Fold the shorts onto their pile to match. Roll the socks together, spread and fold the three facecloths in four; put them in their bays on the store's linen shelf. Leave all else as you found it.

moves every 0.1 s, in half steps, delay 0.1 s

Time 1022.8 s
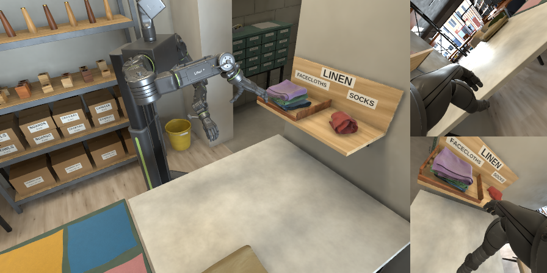C536 R536620468500600500600500501080t513472592i518606593m503606594r489607592l475602573e444583439 L493704524512596475459528587029t513482605i518440606m503440605r489438602l477438592e481662631

hold
hold
hold
Lt500503500i500498500m500497500r500498500l500497500
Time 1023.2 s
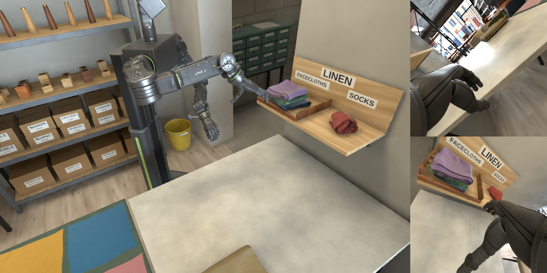C536 R536620468500600500600500501080t513472592i518606593m503606594r489607592l475602573e444583439 L494704524512596475459528587029t513482605i518440606m503440605r489438602l477438592e481662631

Lt500508500i500492500m500492500r500493500l501494500
Lt500513500i500487500m500487500r500488500l501489500
Lt500517500i500483500m500484500r501485500l501487499
Lt500518500i500483500m500483500r500482500l500487497
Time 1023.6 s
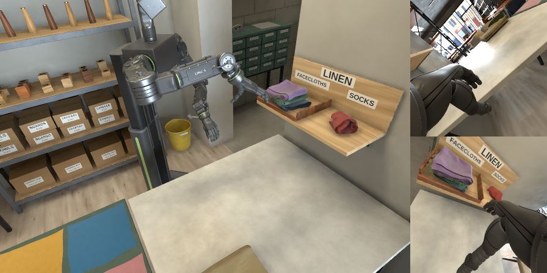C536 R536620468500600500600500501080t513472592i518606593m503606594r489607592l475602573e444583439 L494704524512596475459528587055t513494605i518427606m503427605r489427603l477426592e481662631

Lt500517498i500486499m500483500r500485500l500489496
Lt500510498i500491498l499491496
Lr500495499l499493497
hold
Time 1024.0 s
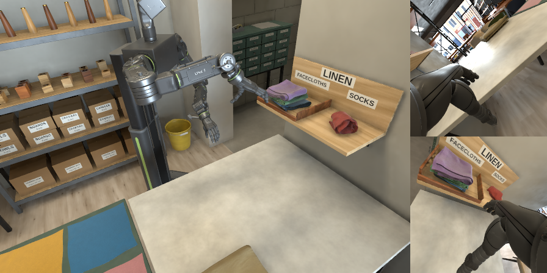C536 R536620468500600500600500501080t513472592i518606593m503606594r489607592l475602573e444583439 L494704524512596475459528587081t512510603i518413605m503410606r489412603l477414587e481662631

hold
hold
hold
hold
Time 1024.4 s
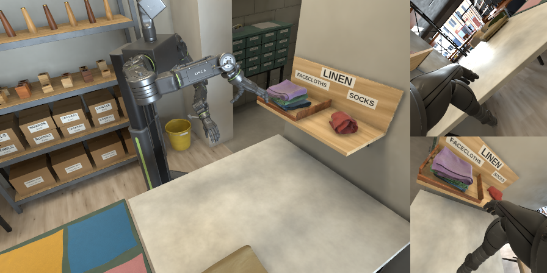C536 R536620468500600500600500501080t513472592i518606593m503606594r489607592l475602573e444583439 L494704524512596475459528587081t512510603i518413605m503410606r489410602l477414587e481662631

hold
hold
hold
